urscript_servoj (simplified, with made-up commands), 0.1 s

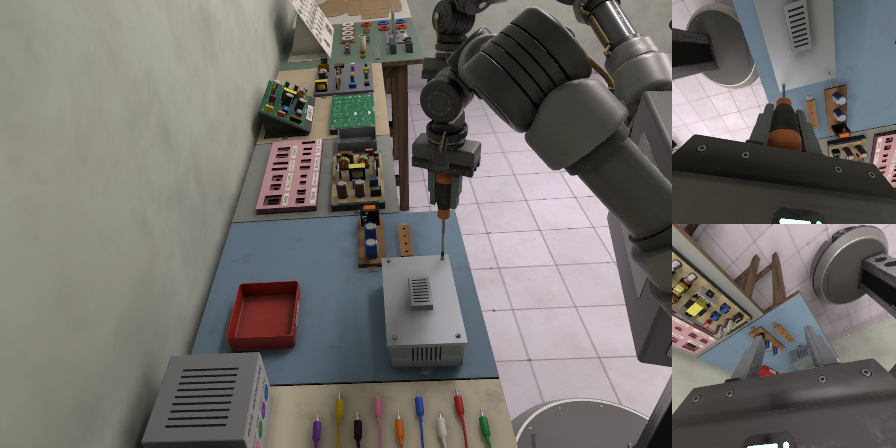R joints -33 125 40 100 -69 43 49, 479 -412 232, 4 34 -94, -99 12 0, 55. L joints 135 -11 -112 92 -57 43 93, 439 -69 221, 0 0 -100, 97 -24 0, 29. Torso joints 626. Camera 372 720 782, 27 -74 -61, -96 -27 -10
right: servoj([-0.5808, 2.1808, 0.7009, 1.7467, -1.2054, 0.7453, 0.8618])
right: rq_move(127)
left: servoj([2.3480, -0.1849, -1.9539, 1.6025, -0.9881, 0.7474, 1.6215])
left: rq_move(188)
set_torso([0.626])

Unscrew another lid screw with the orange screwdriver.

right: servoj([-0.5819, 2.1803, 0.7009, 1.7472, -1.2044, 0.7441, 0.8622])
left: servoj([2.3937, -0.2003, -2.0207, 1.6197, -0.8789, 0.7741, 1.1560])
left: rq_move(254)
